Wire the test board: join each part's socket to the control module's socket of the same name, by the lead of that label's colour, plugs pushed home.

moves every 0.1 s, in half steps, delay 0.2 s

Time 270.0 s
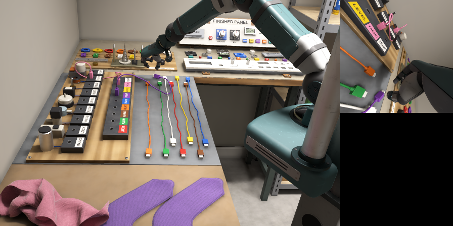C529 R490636591513588546404500526014t515526624i516567625m506543574e563543507

hold
R500502506
R502504510
hold
R501500504
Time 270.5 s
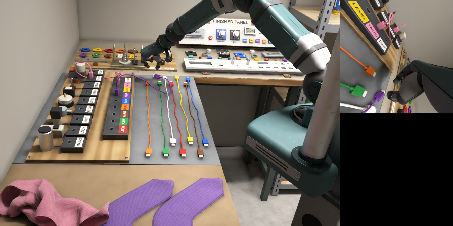C529 R490637592513588547404500526014t515526624i516567625m506543574e563543507

hold
hold
R499472498t500501500i500499500
R501444485500498500500t500505499i500495499m500500499
R501442440500490496500t499500500i500499500m501500500
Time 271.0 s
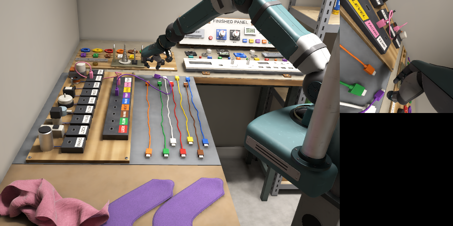C529 R490635593513588547404500527014t515526624i516567625m506543574e563543507

R501456393500482494500t500505499i500495499m500500499
R501472370501478491500t500498500i500501500m500500501
R500482361501476491500t500504499i500496499m500501500
R500486360501474491500t500498501i499502501m500500501
R500486360501472491500t500499501
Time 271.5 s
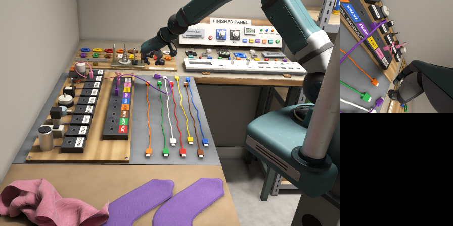C529 R491625570511586549401505513009t515529624i516564625m506543574e567529496

R501488359503470490500
R501488357503470490500
R499488358501470491500
R499488358502468493500
R501488357504466492500
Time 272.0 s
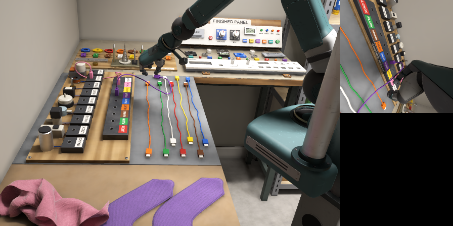C529 R491620530502584554402513484011t515528624i515565626m506543574e575514475

R501486357504464492500
R500486355504462492500
R500488355504462492500
R500488355504460492500
R499488353504460494500
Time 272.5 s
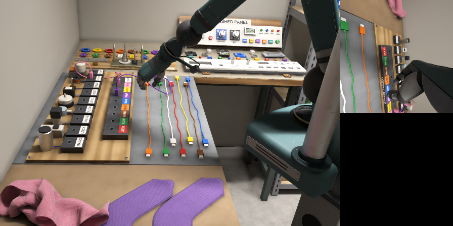C529 R491617493489582557414520454011t515528624i515565626m506543574e584508461

R501486353504458494500
R502486354504458494500
R502488354504458494500
R503488356505458496500
R502490373505464496500
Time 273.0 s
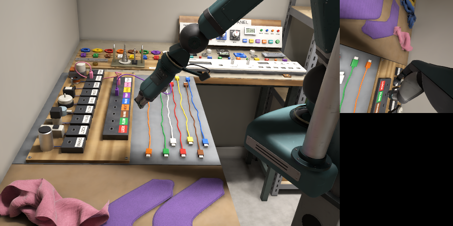C529 R491613460474580554435527429011t515528624i515565626m506543574e589506454

R502492401503472497500
R502496442502484499500
hold
hold
R500500496
